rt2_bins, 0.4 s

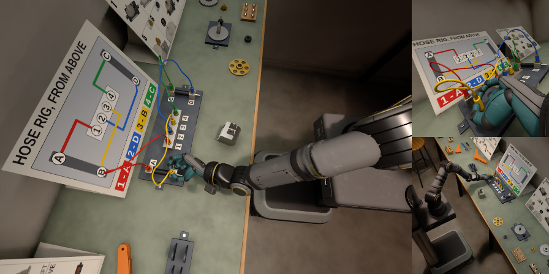R 647 141 874, 81 39 -44, 46 -89 6, 2, tips 17 28 90, 19 47 92, 6 37 53. Base. Camera 538 267 1476, 2 -38 -92, -100 -9 1

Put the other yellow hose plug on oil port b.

0 128 128 130 128 128 128 246 128 117 133 130 137 133 128 128 128 128 128 128
